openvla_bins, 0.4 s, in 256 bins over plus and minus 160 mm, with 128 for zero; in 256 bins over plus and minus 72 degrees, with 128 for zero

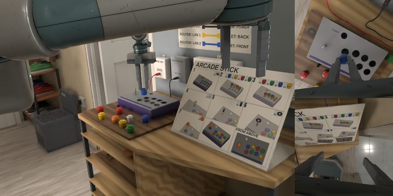R 264 -84 808, 8 95 31, 41 25 -88, 128. L -18 -53 1391, 7 95 30, 95 2 -30, 23. Base. Camera 496, -8 -95 -31

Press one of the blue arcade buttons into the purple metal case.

128 128 128 128 128 128 255 131 130 132 128 128 128 0 128 128 128
